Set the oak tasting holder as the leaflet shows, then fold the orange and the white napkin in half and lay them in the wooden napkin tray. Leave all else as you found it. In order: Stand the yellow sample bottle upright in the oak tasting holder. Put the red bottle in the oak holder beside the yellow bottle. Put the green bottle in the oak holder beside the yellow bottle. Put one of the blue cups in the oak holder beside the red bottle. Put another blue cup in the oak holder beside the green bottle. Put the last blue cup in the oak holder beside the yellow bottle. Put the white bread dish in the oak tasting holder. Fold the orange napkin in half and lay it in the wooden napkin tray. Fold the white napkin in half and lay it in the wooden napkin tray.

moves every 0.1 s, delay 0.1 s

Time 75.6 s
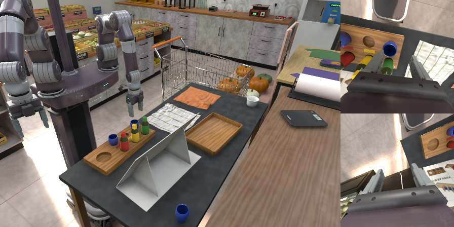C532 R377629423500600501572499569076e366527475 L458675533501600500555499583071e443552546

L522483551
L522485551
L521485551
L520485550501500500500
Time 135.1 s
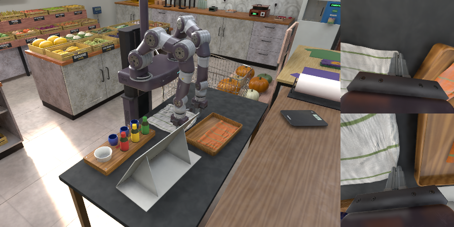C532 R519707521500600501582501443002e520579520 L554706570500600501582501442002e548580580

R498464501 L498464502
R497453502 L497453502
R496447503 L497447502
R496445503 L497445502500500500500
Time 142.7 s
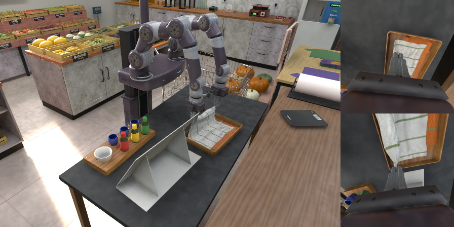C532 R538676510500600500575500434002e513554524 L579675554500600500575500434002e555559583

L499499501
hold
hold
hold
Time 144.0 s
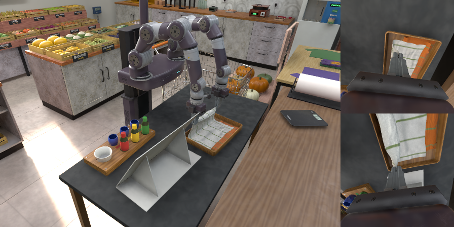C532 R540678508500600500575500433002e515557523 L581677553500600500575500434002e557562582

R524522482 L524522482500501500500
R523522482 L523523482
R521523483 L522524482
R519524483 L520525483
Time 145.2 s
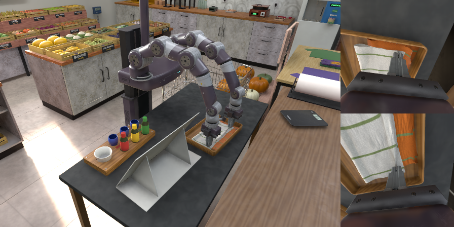C532 R559702493500600500574500433002e527586513 L600701537499600500574501433002e568595574

hold
hold
hold
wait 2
R499498501500500500514 L499498501500500499514
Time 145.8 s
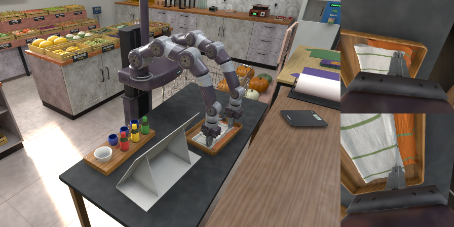C532 R559702493500600500574500433002e527586513 L600701537499600500574501433002e568594574

R499497501 L499497501
R499496501 L499496501
R499495501 L499494501
R499489501 L499488501
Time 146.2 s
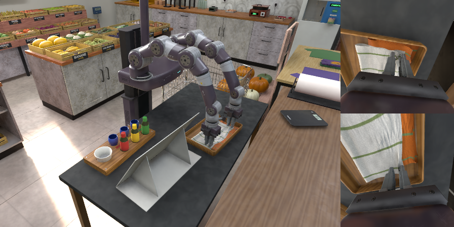C532 R559701493500600500574500433016e527585513 L600700537500600500574500433016e567594574

R499480501 L499481501
R497468503 L496470504
R493460507500500500517 L492460507500500500516
R484459515 L484458514
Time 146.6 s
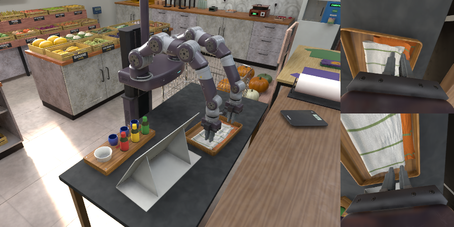C532 R558691493500600500574500433019e525578514 L599690538500600500574500433017e566586575

R476463521500500500512 L477462521500500501514
R473467524 L474467524
R474472523500500501506 L474472523501500500506
R480479518 L480478518
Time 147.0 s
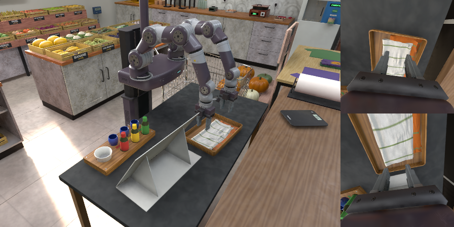C532 R549676502501600499574499433050e518561520 L590675546500600499574499433050e561567580

R487486512 L486485512
R493493506 L493493506
hold
L499499500500500501500
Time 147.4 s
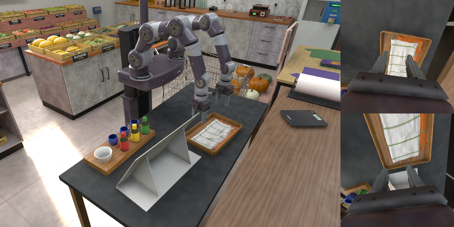C532 R544671506500600499574499433050e513553524 L585670551501600500574500433050e557558584

L499499501
hold
hold
R499499501
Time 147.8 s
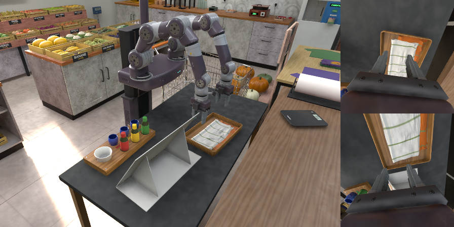C532 R544671506500600500574500433050e513553524 L585670551500600500574500433050e557558584

R499499501
hold
hold
hold
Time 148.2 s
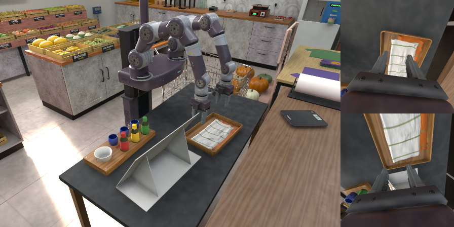C532 R544671506500600500574500433050e513553524 L585670550500600500574500433050e557558584

R499499501
hold
hold
hold
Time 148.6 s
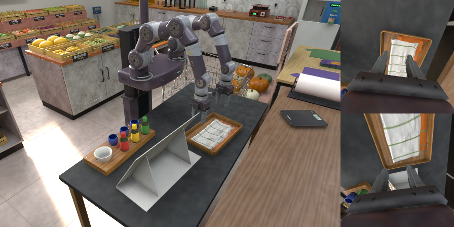C532 R544671506500600500574500433050e513553524 L585670551500600500574500433050e557558584

done
